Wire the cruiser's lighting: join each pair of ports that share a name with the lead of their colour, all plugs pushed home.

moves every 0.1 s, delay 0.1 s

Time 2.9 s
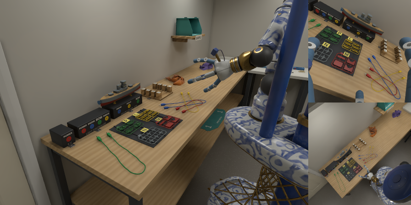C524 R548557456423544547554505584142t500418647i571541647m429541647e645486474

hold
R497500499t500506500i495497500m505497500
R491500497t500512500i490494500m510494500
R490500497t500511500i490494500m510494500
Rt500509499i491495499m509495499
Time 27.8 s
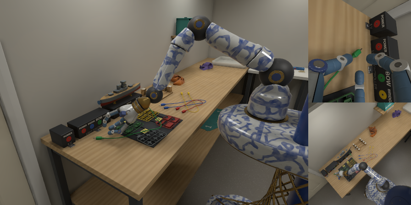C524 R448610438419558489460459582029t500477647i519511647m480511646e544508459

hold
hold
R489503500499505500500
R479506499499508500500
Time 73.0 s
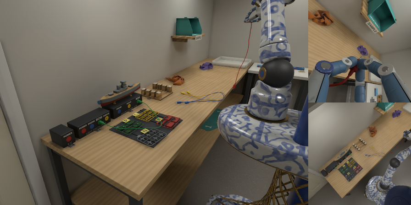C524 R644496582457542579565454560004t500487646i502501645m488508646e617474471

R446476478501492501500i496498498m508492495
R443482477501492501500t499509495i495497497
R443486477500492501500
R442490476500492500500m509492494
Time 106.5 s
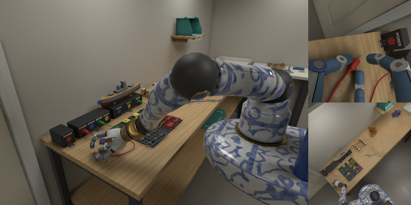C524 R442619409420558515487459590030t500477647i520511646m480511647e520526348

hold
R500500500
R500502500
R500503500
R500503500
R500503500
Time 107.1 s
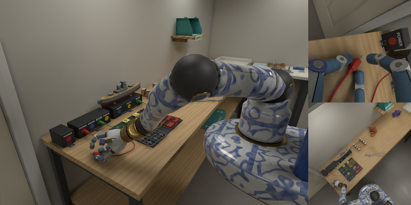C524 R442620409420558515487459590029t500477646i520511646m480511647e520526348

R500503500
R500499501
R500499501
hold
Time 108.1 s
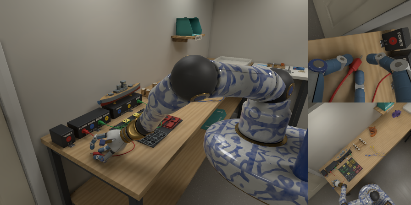C524 R442621409419557515487459590025t500480646i518510647m482511646e520527348

R500503500t500504500i496498500m503497500
Rt500503501i496498500m503497500
R500502501t500503501i496498500m503497500
Rt500499501i496497500m501498501
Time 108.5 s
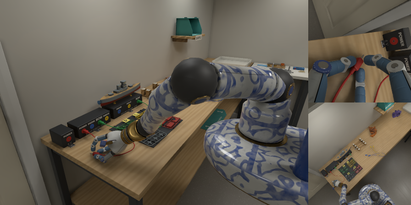C524 R443621409419557515488459590015t500485646i514508647m487509646e520528348

Rt500498500i496497500m499499500
Ri495497500
Ri495498500
Ri495498500
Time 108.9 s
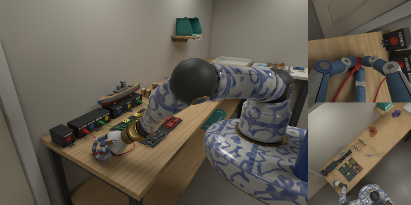C524 R442621409419557515488459590010t500485646i508505647m487509646e520528348

Rm499499500
Rt500502499i496498497m504496498
Rt500505498i493496495m508494496
R500500501t500507497i491494493m510492494
R499490501501502500500
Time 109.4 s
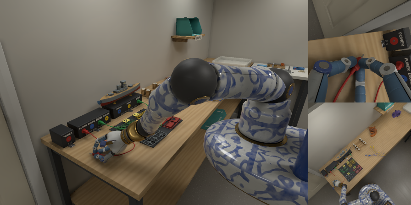C524 R442622409419557515488459590006t500486645i505503646m489508646e520528348

R496478502501504501500i492496495
R486467503501510503500t500504498i498499499m505496497
R476465506501518504500i499500500
R466474510502523506500t500505498m506495497
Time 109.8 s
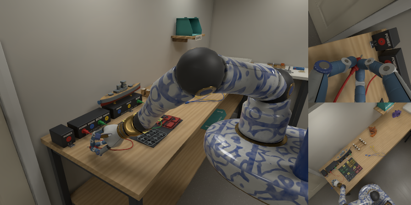C524 R437610411420554527502457590005t500486645i504502645m489508646e524521345

R461489512503524507500t500506497i497498498m507494496
R463506513502520505500t500507497i496498497m508493495
R469517511502514504500i496497497
R479519510t500507497i496498498m509492495e491537505
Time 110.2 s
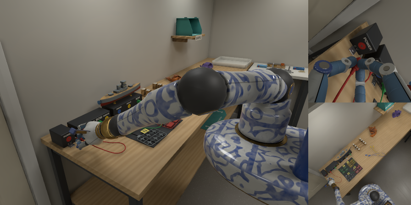C524 R422610417427547550529456585005t500486645i504502644m489508646e522537342

R487516506501503501500e491518510
R494509504
Rt500505498i499500500m505494497
Ri500500501
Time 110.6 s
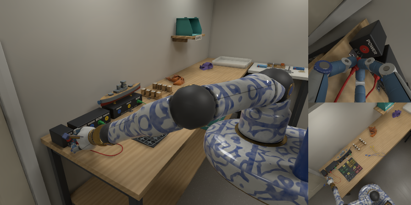C524 R419615419428546552532455584005t500486646i504502645m489508646e520542345

Rm505494496
R500499501t500507497i498499499m506493495
R496499502500499501500t500508496i496498497m508491494
R493499504
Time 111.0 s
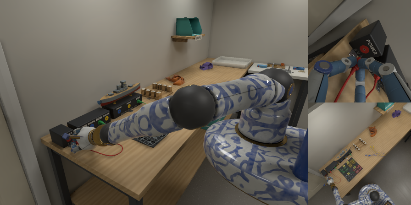C524 R418614419428546552532456584005t500486646i504502645m489508646e519541345

R492499505t500508496
R494499504m509491494
R495500503
R497501504
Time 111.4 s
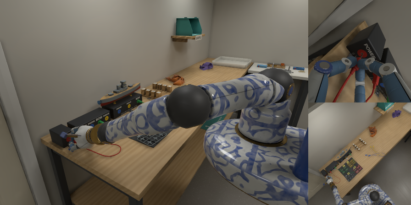C524 R416614420427546551532456584005t500486646i504502645m489507646e518542347

R497502504e495495509
R498502504t500509496i498498499e495494509
R498501504e497499505
R497501503
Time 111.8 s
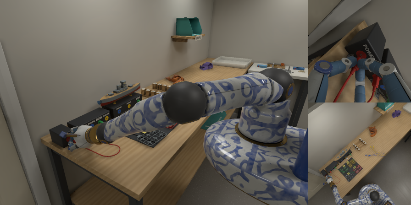C524 R415615422427546551532456584005t500486645i504502645m489507646e516541350

R496500502
R495499503
R495499504t499510495i496498498m510489493
R495500504t499511494i495497497m512488492
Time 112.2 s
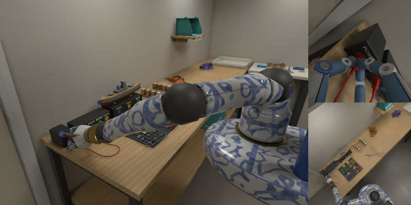C524 R413615423427546551532456584005t500486645i504502645m489507646e516542351

R495500504t499513493i494496496m513487490e496497508
R495499504e496496508
Ri495497497e497497506
R496500503t499512494i496497498e498503503
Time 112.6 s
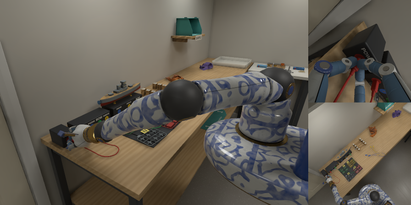C524 R413615423427546551531456584004t500487645i503501644m488507645e515541353

Re499503502
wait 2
Rt499509495i497498498m510491493
R498501502t500503498i499499499m504497498
Rt500499500i501500500m499500500
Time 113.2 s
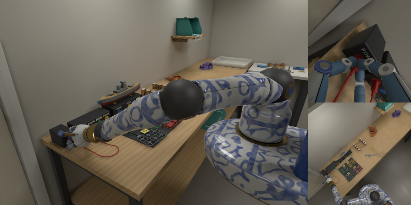C524 R412615423427546551531456584004t500486645i502501644m488507645e515541353

Rt500499500i501501500m499501500
R499500501t500499500i502501501m499501500
R501500500t500498500i503502501m498501500
R504501498500499500500t500497500i504502500m498501500
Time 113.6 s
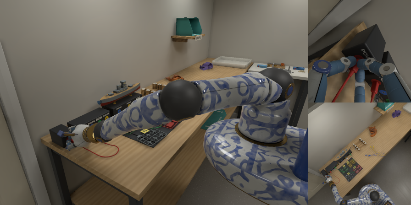C524 R412615424427546551532456584008t500484645i504502644m486509645e515541353

R507502496i503502500
R509503495500498500500i505503500m499500500
R509503494500498500500t500500501i501501502m500500501
R506502496t500502501m502498501e501497498
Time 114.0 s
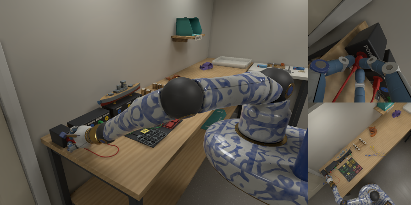C524 R415616422426545550530456584014t500482645i508504644m485509646e515538353

R503501497500499500500t500503501i499500502e502499497
Rt500504500i502501500m504498500e501499499
R501500499t500504500i502501500m504498500
R500500500t500505500m504498500
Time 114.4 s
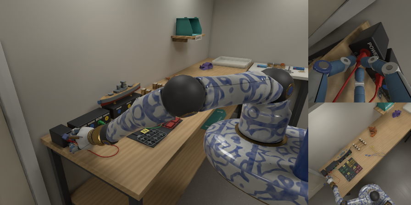C524 R416617421426546549529456585010t500486646i510506646m488507646e516538352

Rm504498500
R498499502t500504500m504497500
R497498503t500505500m501500500
R496498504t500503498i496497498m505497497
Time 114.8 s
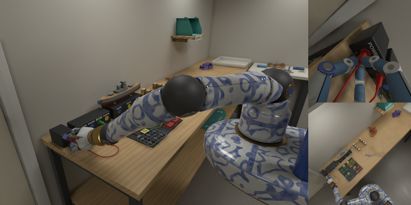C524 R416617421426546549529456585007t500489647i510506647m490506647e515538352

R495498505t500506496i491494495m510495494
R494498507t500504497i493496496m508495495
R493498507i495498497m508497496
R492498507i496499499
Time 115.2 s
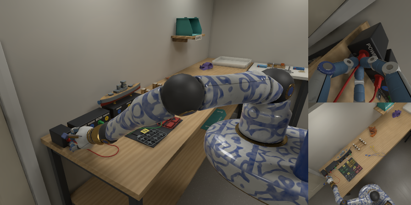C524 R415616422426546549528456585005t500489646i508504645m490504646e515538354

R492498507i495498498m508497497
R493498507
R492498508500500501500
hold
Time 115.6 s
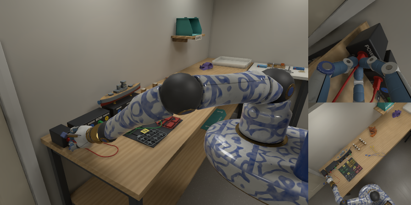C524 R414616422426547549528456585005t500488646i507504645m489504646e514537355

hold
hold
R497499505
R500499502
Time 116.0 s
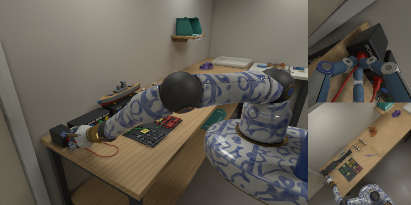C524 R415616422426547548528456585005t500487647i506503645m489503646e514537355

R502499501
R502499501t500505498i498499498m506499497
R502499501t500502499i499500500m501499499
Rt500500499i501500500m498499500
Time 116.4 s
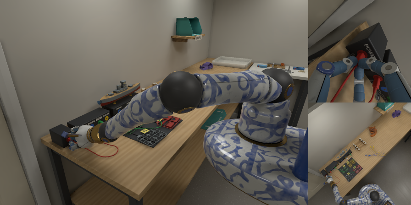C524 R415616422426546549529456585004t500487647i505503644m491504646e515536354

Rt500499500i502501501m497500501
Rt500498499i503502500m497501500
Ri504502500m496501500
Rt500495500i507504501m494504500
Rt500491500i511506502m492506500
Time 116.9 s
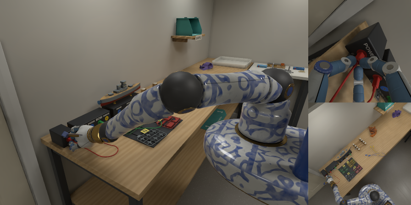C524 R415616423426546549529456585012t500483646i510505645m486505646e515537354

Rt500493500m494506500
Ri507504501
hold
hold
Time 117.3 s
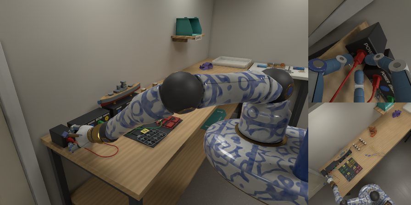C524 R415616422426546549529456585029t500477646i519510646m480510646e515537354

Rm500501500
R501500499
R503499498
R511494495
R520486492
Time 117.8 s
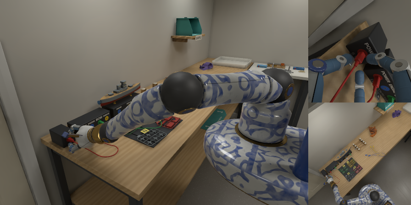C524 R416615422426546549529456585030t500476646i520511646m480511646e516535353

R530472491
R535461493499500499500
R537453497
R535448501
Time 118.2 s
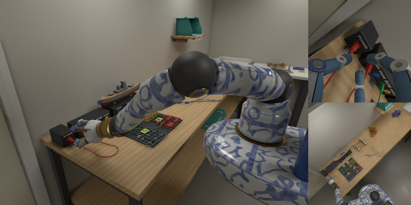C524 R429603418426546548528456585030t500476646i520511646m480511646e523515349

R530445503500501499500
R527443505
R524441506499500499500
R521440506499500499500
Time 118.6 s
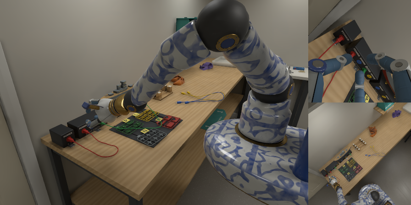C524 R441580419426547548528456586030t500476646i520511646m480511646e537493352

R516442506
R512447505500501499500
R507456504
R503466503
